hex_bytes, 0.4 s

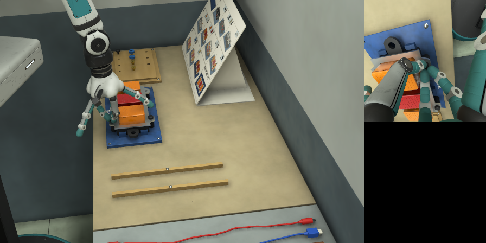R -230 843 1261, 8 100 1, -51 3 86, 6, tips 0 -10 146, 113 -36 129, 7 9 147, -7 9 148, -112 -36 129. Base. Camera 901, -2 57 82, 100 3 0

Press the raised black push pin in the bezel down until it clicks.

7EE7F976C800800800F9880080080080080080080D7FA7FF7FC80A7F981280280C800800800
